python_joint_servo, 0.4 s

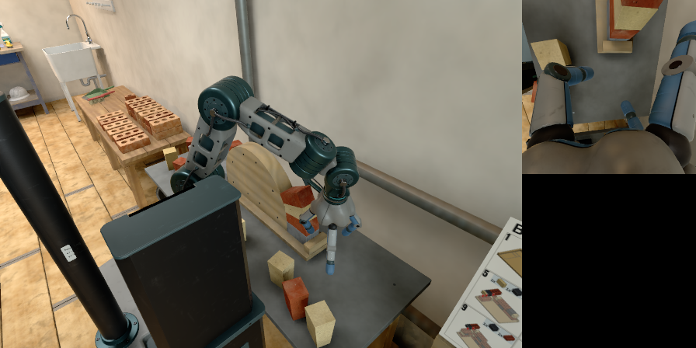R joints 73 80 21 105 -27 59 4, -158 -395 192, 21 -16 -96, -71 -70 -4, 74, tips 0 -47 158, 123 0 139, 0 46 157, -124 0 138. Torso joints 592. Base. Camera -572 113 821, 68 -48 -56, -61 -79 -7
arm.servo_j([1.283, 1.402, 0.360, 1.831, -0.469, 1.025, 0.078])
arm.gripper.move(0.074)
arm.move_thumb(0.000, -0.047, 0.158)
arm.move_index(0.123, 0.000, 0.139)
arm.move_middle(0.000, 0.046, 0.157)
arm.move_ring(-0.124, 0.000, 0.138)
torso.move(0.592)
base.move(0.000, 0.000, 0.000)

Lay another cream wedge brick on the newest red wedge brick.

arm.servo_j([1.219, 1.323, 0.423, 1.771, 0.083, 1.002, 0.200])
arm.move_thumb(0.000, -0.047, 0.157)
arm.move_index(0.124, 0.000, 0.139)
